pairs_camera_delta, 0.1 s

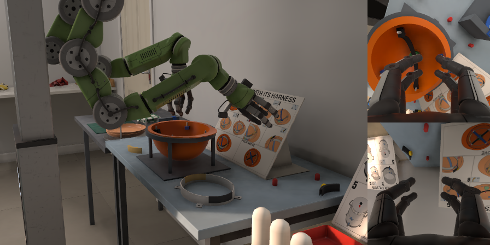R 258 -14 1220, 76 58 27, -27 -10 96, 53, tips 19 -34 147, 18 34 147, -18 34 146, -18 -34 147. L -13 -44 1510, 2 98 22, 54 -20 82, 26, tips 18 21 146, 18 -21 147, -18 -21 146, -18 21 147. Base. Camera 1293, -2 -98 -22

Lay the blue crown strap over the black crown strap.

R: position x=+0 y=+0 z=+0 rotation rx=+0.0 ry=+0.0 rz=+0.0 grip=+1 index index_x=+0 index_y=+0 index_z=+0 middle middle_x=+0 middle_y=+0 middle_z=+0 ring ring_x=+0 ring_y=+0 ring_z=+0 | L: position x=+1 y=-14 z=+63 rotation rx=+0.5 ry=+6.8 rz=+1.8 grip=-1 thumb thumb_x=+0 thumb_y=+0 thumb_z=+0 index index_x=+0 index_y=+0 index_z=+0 middle middle_x=+0 middle_y=+0 middle_z=+0 ring ring_x=+0 ring_y=-1 ring_z=+0 | base forward=+0 left=+0 turn_left=+0.0
